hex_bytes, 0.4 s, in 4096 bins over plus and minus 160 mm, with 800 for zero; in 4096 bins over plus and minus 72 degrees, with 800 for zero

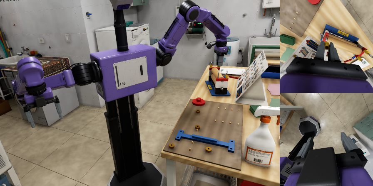R -410 391 671, 0 100 0, -87 0 -49, 94. L 511 420 1297, 0 100 0, -6 0 100, 17. Base. Camera 661, -4 42 91, 100 9 0

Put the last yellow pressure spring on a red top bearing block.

8008008008008008000008077FF8F17F97F3800E78800800800
